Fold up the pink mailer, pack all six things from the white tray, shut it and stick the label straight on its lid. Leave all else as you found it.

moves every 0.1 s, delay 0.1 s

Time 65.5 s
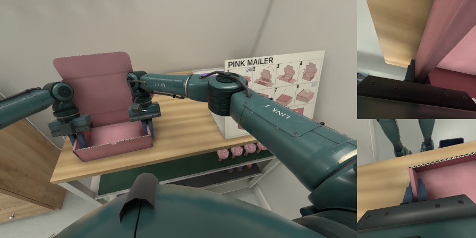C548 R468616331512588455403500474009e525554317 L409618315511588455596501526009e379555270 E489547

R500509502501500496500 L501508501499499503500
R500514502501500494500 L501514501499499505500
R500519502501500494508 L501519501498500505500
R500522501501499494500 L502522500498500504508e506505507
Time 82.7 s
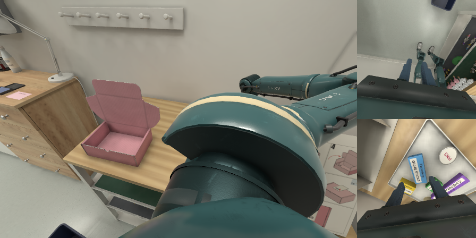C540 R573615373518598496448512584064e588535308 L376601207523597492534500594025e398547144 E434539

R508542503e498519509
R504534501
R501524500
R500516500
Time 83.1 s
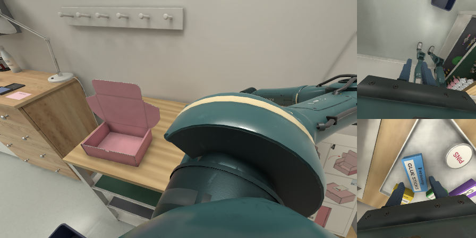C540 R576630374517598496448513584064e587541312 L376601207523597492534500594025e398547144 E434539

R500509500
hold
hold
R500499500
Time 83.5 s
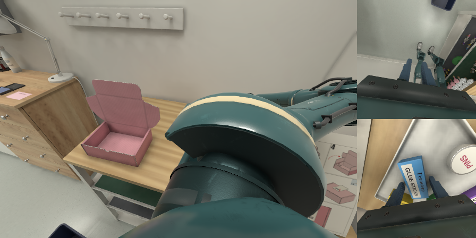C540 R576635374518598496448512584064e586543314 L376601207523597492534500594025e398547144 E434539

R500499500500499500493
hold
R500500500500500500500
R500500500500500500493
hold
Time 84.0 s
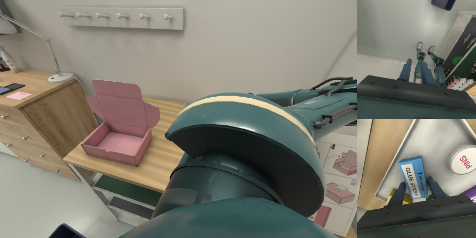C540 R576635374518598497447512584057e586543314 L376601207523597492534500594025e398547144 E434539

R500500500500500500493
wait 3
R500500500500500500493
R500499500500500500504
R500494500
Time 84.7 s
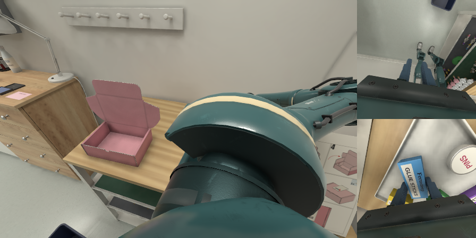C540 R576635374518598497447512584047e586543314 L376601207523597492534500594025e398547144 E434539

R500487500
R500473500e503490492
R496464502e503488491
R474472510500501501500e497493506
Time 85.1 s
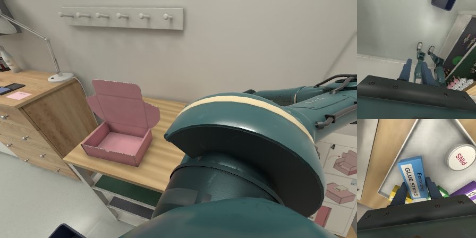C540 R576629374518598497447512584048e587540312 L376601207523597492534500594025e398547144 E434539

R449487519500501502500e488502527
R433494521500501503500e483503535
R431493516500501504500e482503533
R432488506500502504500e483505528
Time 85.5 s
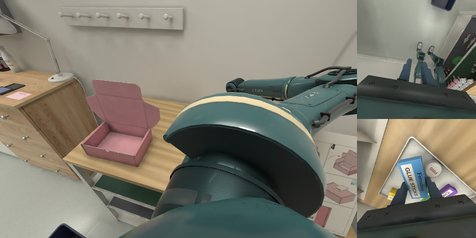C540 R558620380515599497448511585048e583539319 L376601207523597492534500594025e398547144 E434539

R433485499500503504500e484506524
R435483490500503504500
R436480482499504504500
R441478473499506503500
